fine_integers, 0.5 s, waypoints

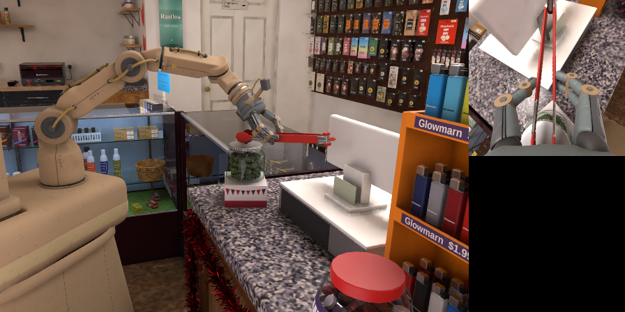R 280 -489 198, -7 -75 -66, -97 19 -11, 23, tips 0 -20 122, 10 18 123, -10 18 122. Camera -626 -807 423, 87 41 -28, 43 -90 1
27991,-48942,19819,14976,-19246,8009,2347,0,-1989,12154,967,1804,12259,-967,1792,12221

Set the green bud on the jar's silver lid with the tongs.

27923,-48993,19913,14973,-19247,8012,1807,0,-2204,12089,967,2005,12231,-967,1990,12194
